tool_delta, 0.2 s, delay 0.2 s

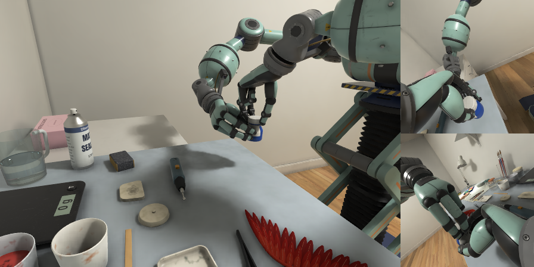R 131 186 541, 82 41 -39, -43 0 -90, 34, tips 15 20 125, 23 69 125, 6 70 124, -10 43 56. L 138 151 540, 1 100 4, 56 2 -83, 27, tips 14 -24 124, 24 -66 125, 6 -67 125, -10 -43 55. Camera 283, 0 34 94, 100 -1 0

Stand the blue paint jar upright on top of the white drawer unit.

R499501500500500500485t503529492i499486496m500487496r500500500 L500499502498501539485t503472491i498516494m500514495r500500500
